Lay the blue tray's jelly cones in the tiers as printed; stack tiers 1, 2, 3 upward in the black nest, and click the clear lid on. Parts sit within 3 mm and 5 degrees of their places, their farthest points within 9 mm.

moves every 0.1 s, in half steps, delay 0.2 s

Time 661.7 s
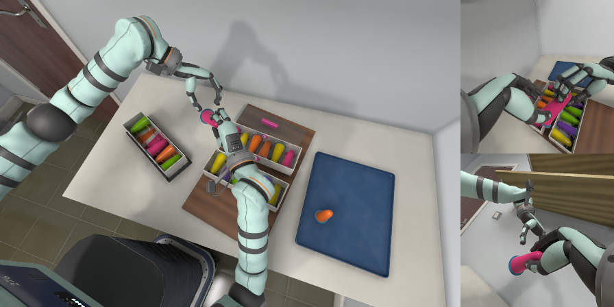C565 R482611324457553574500419558017t513523604i518552605m503554605e500655223 L479609337518584448411492456033t513483604i518438605m503437605e389599320

R490476428505492478500 L496498498t500501500
R490484437504494481500e521494463 L494504502501502497500
R492490455503494486500 L490514506501504494500
R494494475502496492500 L481534519503508491500
R495496492 L476554530505512485500
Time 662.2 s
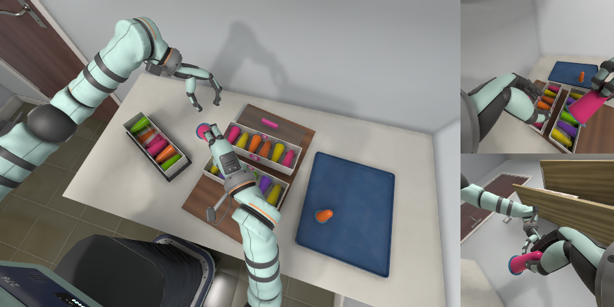C565 R481606308462557573482418555017t513523604i518552605m503554605e507652213 L478611338518584449410494457033t513483604i518437605m503438605e388601320

R496498498 L471570540506516480500
L469580544508518478500
L468586542508518478500
L469580537508518478500
L475558521507516481500
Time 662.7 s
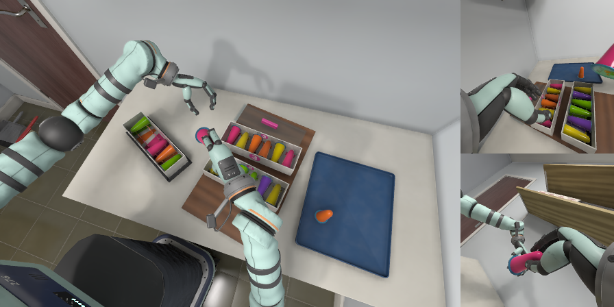C565 R481606307463557573481418554017t513523604i518552605m503554605e508652211 L471631349526583450405512471034t513484604i518437605m503438605e383615320

L486532500506512484500
L496502479503508491500
L502482463501504494500
L503476465
L503480475
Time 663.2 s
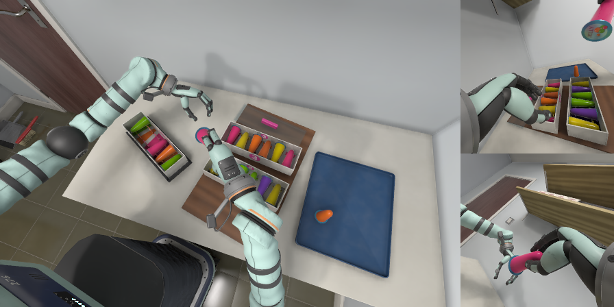C565 R481606307463557573481418554017t513523604i518552605m503554605e508652211 L469638348531581451405525482034t513484604i518437605m503438605e381622318

L501488487
L498494494
hold
hold
hold
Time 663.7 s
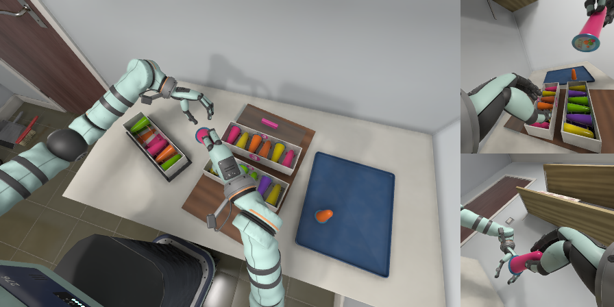C565 R481607307463557573481418554017t513523604i518552605m503554605e508652211 L470636345531581450405525482034t513484604i518437605m503438605e380624318

R494500506500500496500 L498486497498500501500t500502500i500498500m500498500
R489504516499502491500 L499474491495502503500
R479512535500508486500 L500456486488502508500
R473520551500512478500 L501438480483502511500
R469524558500512474500 L503430475480502513500
R467524559499512472500e465506556 L506434468480504513500
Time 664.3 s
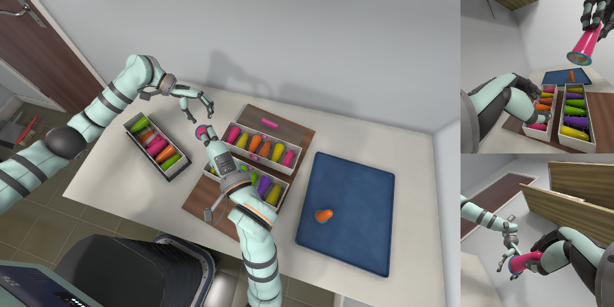C565 R478609313470560574476420555017t513523604i518552605m503554605e505652218 L470629342527579445404520481037t513485604i518436605m503436605e382618320

R473520546500510478500e467506545 L506456465485504510500
R482512528500506486500e480504527 L506480468490502506500
R490504514499504491500 L504494476
R496498505 L502500484497500499500
L499500491
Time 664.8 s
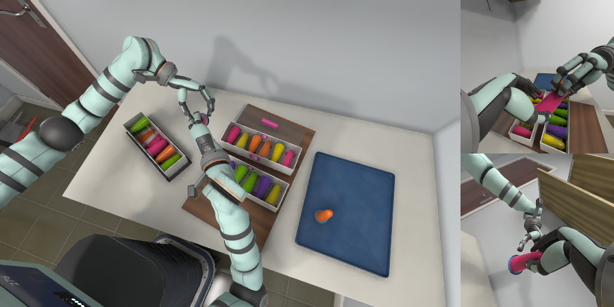C565 R473615325488565576466426558017t513523604i518552605m503554605e499653227 L472618334519573434402508482037t513485604i518435605m503436605e385612320

R497498499 L497498495
hold
hold
hold
L498498497t500495500i500505500m500505500
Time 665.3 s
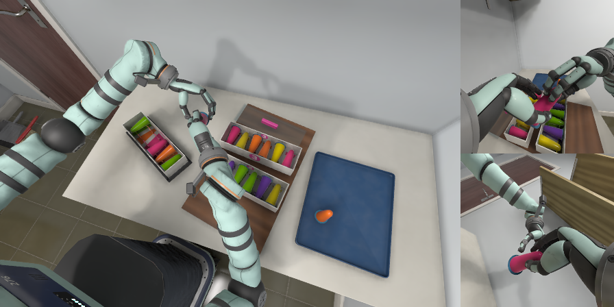C565 R473616326489565575466426558017t513523604i518552605m503554605e499653228 L472618333519572433402509482037t513485604i518435605m503436605e384613320

L497500495i500509500
Li500504500m500505500
Lt500496500i500504500m500505500
Li500503500m500505500
Lt500497500
Rt500505499i500497499m500497499 Lt500498500i500501500m500501500
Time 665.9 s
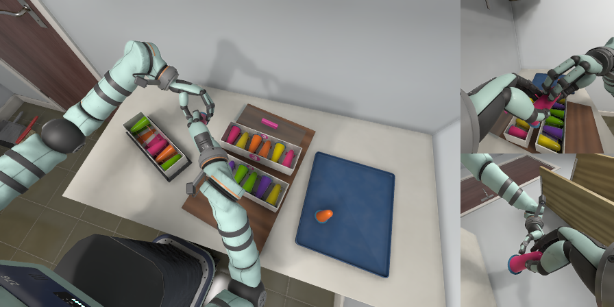C565 R473616326489565575466426558017t513523604i518552605m503554605e499653228 L472619333519572433402509482025t513480604i518443605m503442606e384614320

R499494498t500502500i500499500m500499500 L499496498t500493499i500503499m500502499
Rt500499500i500501500m500501500 Lt501489497i500506498m500503498
Rt500499500i500502500m500501500 L498496497t501489497
R496496498t500498500i500502500m500502500 Lt500488497i499507498m500506498
Rt500498500i500503500m500503500
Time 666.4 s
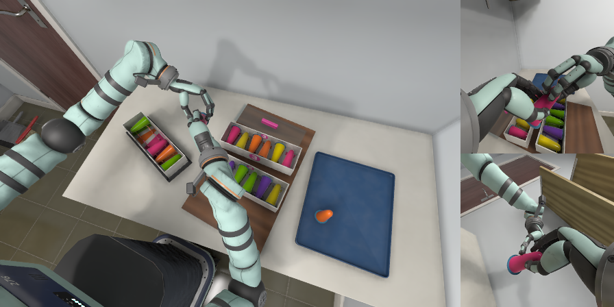C565 R473615326489565575466426559020t513522604i518553605m503555606e499653228 L472618333519572433402509482022t513478604i518444605m503443605e384614320

R498496497t500494500i500507500m500507500
R498492494t500492500i500509500m500509500
R500488488t500494500i500508500 L496496498
R500480478 L494498499
R502476470m500501499 L490502499504504500500
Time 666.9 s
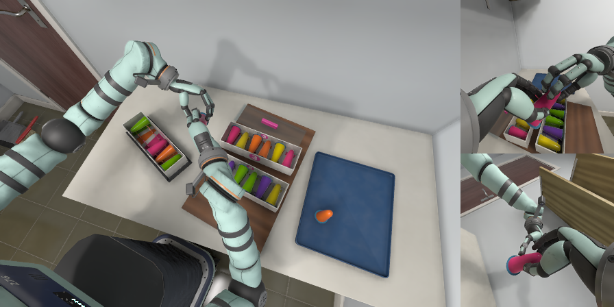C565 R473614325489565575466426558036t513515604i518562605m503564606e500653227 L472618333519572433402509482022t513478604i517444605m503444605e384614320

R507478470498502501500 L477510505508510497500
R506484472497502499500 L463520509511514495500
R506492480496502500500 L452530514517520494500
R506496484496504500500 L441534516521526491500
R509498485496504500500 L437538517521528491500
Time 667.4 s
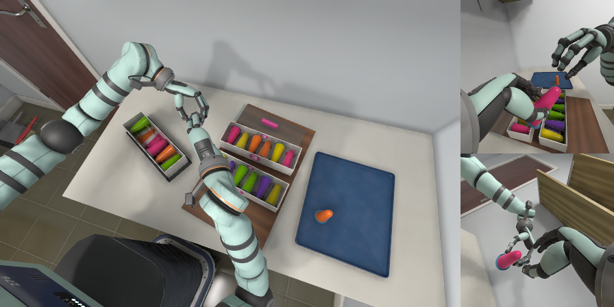C565 R475610318490566574467427560038t513514604i518564605m503565605e504651224 L465624335515577438401513493022t513478604i517444605m503444605e380617320

R509500485496504500500 L435540518521528491500
R507500486494504502500 L435540518522528493500
R507500486494502502500 L435540518523528492500
R507500486496502500500 L435542518523528492500
R507500486496504500500 L435540518522528493500
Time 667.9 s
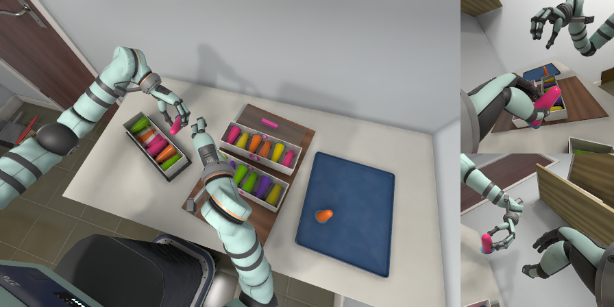C565 R478611314492570571470430565038t513514604i518564605m503565605e506650221 L448636341507588453405520522022t513478604i517444605m503444605e372622321

R507500486496504500500 L435540518521528491500
R510500486496504500500e504498495 L435540518521528491500
R509500487494504502500e504498495 L435540518522528493500
R507500486494504502500e506496494 L435542518523528492500
R507498486496504500500e507496493 L435542518523528492500
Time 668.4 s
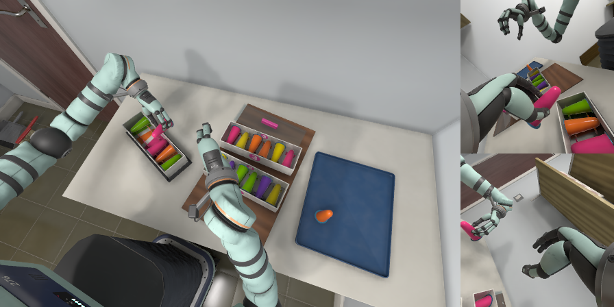C565 R480612310494573568473433569039t513514604i518564605m503565605e508649219 L430648347505595471416520551022t513478604i517444605m503444605e363627321

R507500486494504499500e507496493 L437540517522528493500
R509500487496502500500 L443536515520524494500
R507500488496502500500 L451530513517520494500
R505498492 L467520507511516495500
R501496494 L479510504506510498500
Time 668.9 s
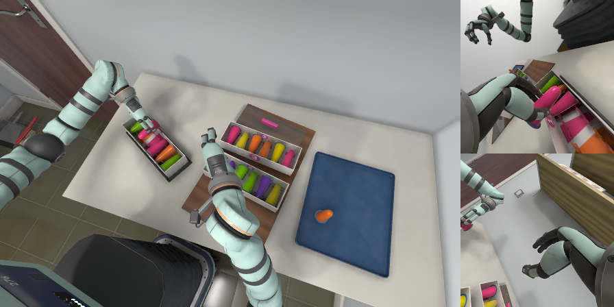C565 R483613307495576565476436573039t513514604i518564605m503565605e510648216 L414660353507599489432513572022t513478604i517444605m503444605e354632320

L488504500
L496498498503500501500
hold
L499496498500500500500
hold
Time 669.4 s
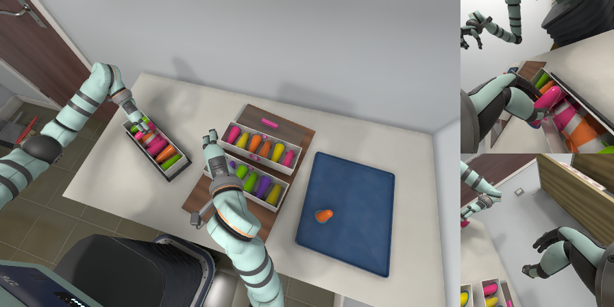C565 R483613307496576564476437573039t513514604i518564605m503565605e510648216 L411662354508599492436511576022t513478604i517444605m503444605e353633320

hold
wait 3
L501496497
hold
hold
hold
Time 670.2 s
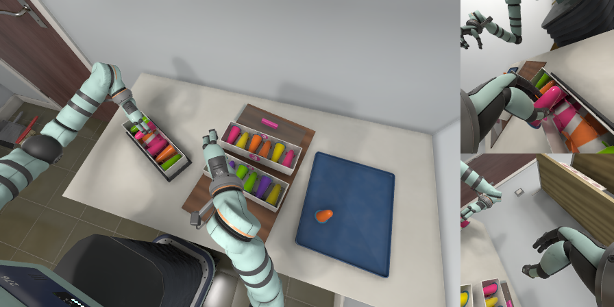C565 R483613307496576565476437573039t513514604i518564605m503565605e510648216 L412662354508599491436511576022t513478604i517444605m503444605e353632320

L498500497503500498500
L498506497504500495500e505516490
L497520495506500494500
L497532495507500493500
L498542497506500494500
L498546497
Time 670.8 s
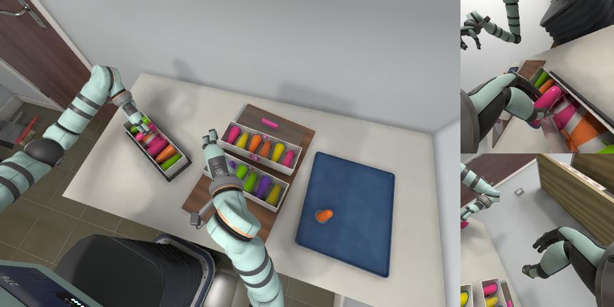C565 R483613307496576565476437573039t513514604i518564605m503565605e510648216 L411666353511599495436511576022t513478604i517444605m503444605e353638317

L498540497502500499500
L498532497
L499518498
L499508498
L499502498t499488497i501506499
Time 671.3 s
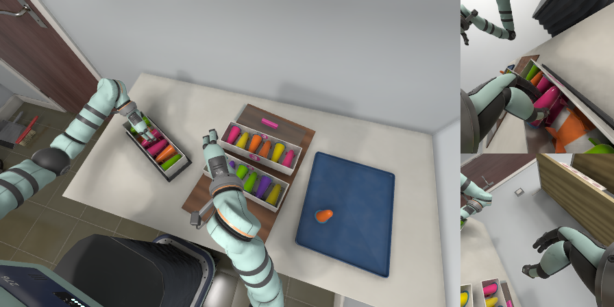C565 R483613307496576564476437573039t513514604i518564605m503565605e510648216 L411677353514599497436511576022t513478604i517444605m503444605e355642313

hold
L500498496
hold
hold
Lt498506500i500497500m500496500
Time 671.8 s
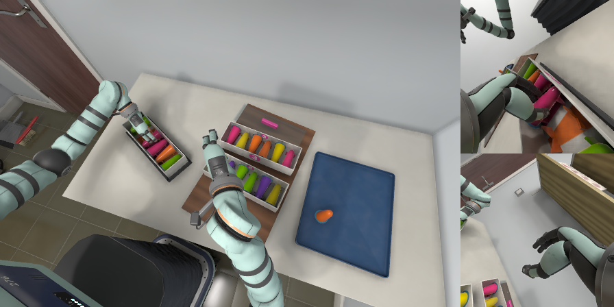C565 R483613307496576565476437573039t513514604i518564605m503565605e510648216 L411678353513599497436511576022t512478604i518445605m503444605e355642313

Lt498508500
Lt498508500i499497500
Lt499507500i500497500m500497500
Lt500501500i500496500
Lt500497500i500497500
